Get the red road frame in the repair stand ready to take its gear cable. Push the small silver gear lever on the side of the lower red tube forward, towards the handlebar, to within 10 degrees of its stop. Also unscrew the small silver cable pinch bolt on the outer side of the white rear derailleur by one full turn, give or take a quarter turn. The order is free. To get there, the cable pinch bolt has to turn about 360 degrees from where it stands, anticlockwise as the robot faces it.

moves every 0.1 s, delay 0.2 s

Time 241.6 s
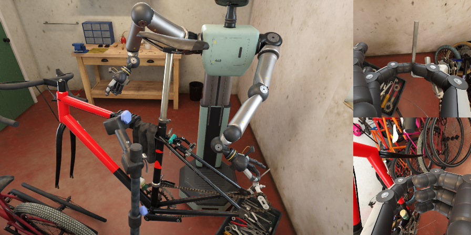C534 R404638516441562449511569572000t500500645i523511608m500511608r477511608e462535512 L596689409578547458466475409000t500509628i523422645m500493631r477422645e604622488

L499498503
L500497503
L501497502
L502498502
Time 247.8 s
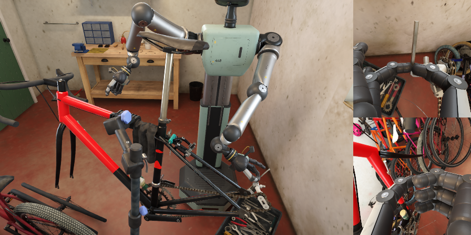C534 R404638516441563449511569572000t500500645i523511608m500511608r477511608e462535512 L596689408578547458466475409000t500509628i523423645m500493631r477422645e603621488

L502499501
hold
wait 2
Lt500496497m500509496
Lt500498498m500504498
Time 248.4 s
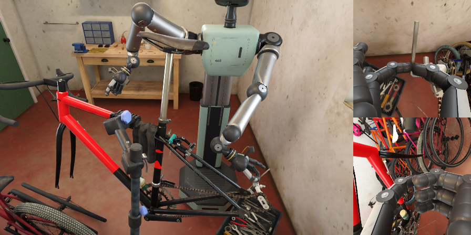C534 R404638516441563449511569572000t500500645i523511608m500511608r477511608e462535512 L596689408578547458466475409000t500509628i523423645m500493631r477422645e603621488

Lt500501500m500500501
L502499502m500499500
Lm500499500
Lt500502500m500499500
Lt500504500i500498499m500497500r500498499
Lt500507500i500493497m500494499r500493497
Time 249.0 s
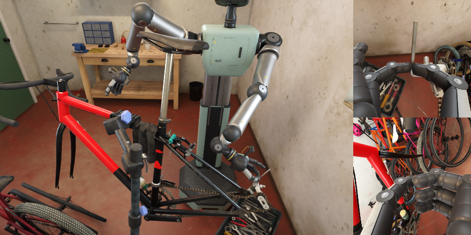C534 R404638516441563449511569572000t500500645i523511608m500511608r477511608e462535512 L596689408578547458466475409000t500509628i523423645m500492631r477422645e603621488

Lt500508501i500487493m500495499r500485492
L502499501t500507502i500486492m500497500r500484490
Lt500506501i500487491r500487491
L502499502t500504501i500489493r500490492
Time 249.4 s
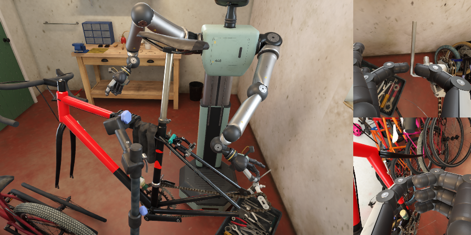C534 R404638516441563449511569572000t500500645i523511608m500511608r477511608e462535512 L596689408578547458466475409008t500514628i523416642m500487631r477414641e603621488

Li500492494r500493495
Lt500502502i500494495m500501500
L502500502r500498498
Lt500501502
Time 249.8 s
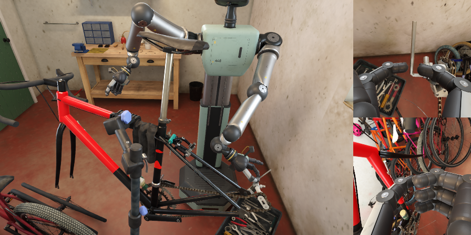C534 R404638516441563449511569572000t500500645i523511608m500511608r477511608e462535512 L595689408578547458466475409013t500517628i523401632m500486631r477400631e603621488

L503500502r500499499
L503500502t500500502
L503500502501500500500
Lt500499501
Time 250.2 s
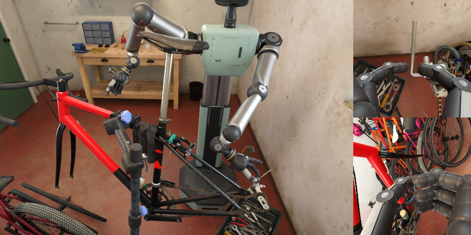C534 R404638516441563449511569572000t500500645i523511608m500511608r477511608e462535512 L595689408578547458466475409013t500518629i523398629m500487631r477398629e603621488

hold
L502500503t500499500
L501499504t500499500
L499497505t500498500
L497495506
